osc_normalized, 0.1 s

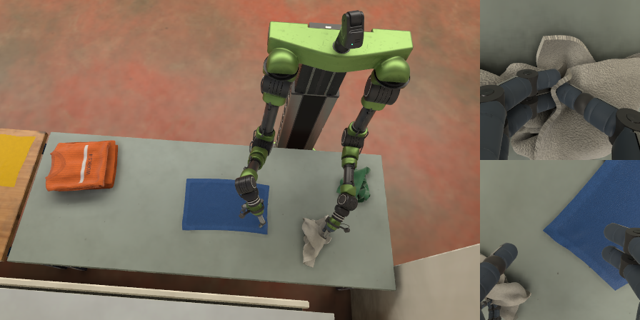R 584 -276 1042, 17 0 -98, -69 -71 -12, 80, tips 0 -49 146, 12 48 147, -12 47 147. L 590 111 843, 30 -16 -94, 83 -44 34, 0, tips 0 5 139, 12 -8 143, -12 -7 143. Base. Camera 980 -332 2599, -40 -2 -91, -8 100 2

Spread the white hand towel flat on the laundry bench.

[0.000, 0.000, 0.000, 0.000, 0.000, 0.000, -0.27, 0.000, 0.000, 0.000, 0.000, 0.000, 0.000, 0.000, 0.000, 0.000, 0.000, 0.000, 0.000, 0.000, 0.000, 0.000, 1.00, 0.000, -0.012, -0.005, 0.000, 0.009, -0.004, 0.000, 0.014, -0.003, 0.000, 0.000, 0.000]
